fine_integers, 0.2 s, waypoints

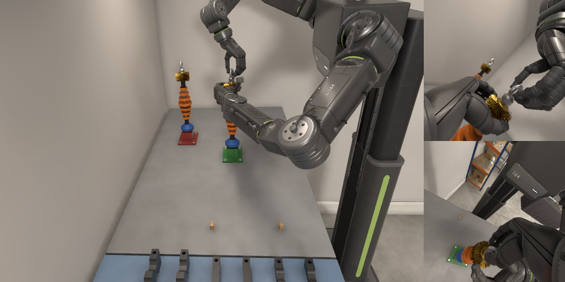R 408 -79 348, 19 -6 -98, -93 29 -20, 17, tips 13 24 105, 18 54 105, 4 54 105, -11 54 102, -23 57 92. L 416 -64 297, -43 -90 -9, -90 43 -1, 49, tips 12 -8 104, 18 -70 105, 3 -70 105, -10 -70 102, -24 -67 92. Base. Camera 412 975 663, 7 -87 -49, -100 -5 -4
40790,-7937,34795,-17831,24280,-2528,1718,1265,2438,10459,1792,5434,10509,392,5397,10474,-1062,5444,10185,-2340,5672,9214,41604,-6424,29733,9189,-14669,8510,4903,1244,-829,10435,1777,-6975,10541,335,-7009,10481,-1010,-6963,10236,-2350,-6671,9158,0,0,0

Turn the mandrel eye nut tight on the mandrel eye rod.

40768,-8025,34650,-18190,24022,-2542,1681,1286,2425,10470,1797,5436,10550,394,5405,10471,-1061,5427,10180,-2336,5625,9212,41600,-6460,29720,9200,-14675,8498,3405,1310,-3037,10119,1693,-5756,10412,344,-6399,10368,-983,-6525,10206,-2347,-6655,9159,5,13,-1
